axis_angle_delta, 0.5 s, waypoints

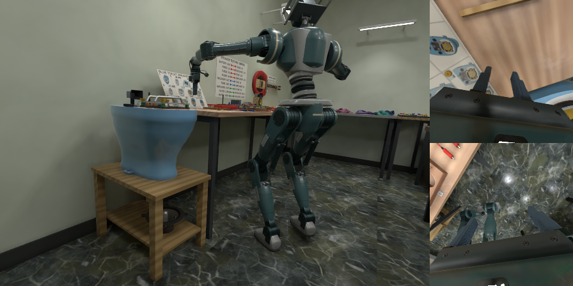R 347 -297 1023, -1 0 -100, 0 -100 0, 110. L 458 505 908, 0 0 -100, -99 10 0, 43. Base. Camera -1038 902 846, 92 -35 -18, -34 -94 5

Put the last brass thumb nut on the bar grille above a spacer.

right position: 0.0 0.0 0.0; rotation: -0.37 -0.23 0.90 0.1
left position: 0.0 0.0 0.0; rotation: 0.10 -0.99 0.07 0.1
base: 2.9 -5.5 -4.4
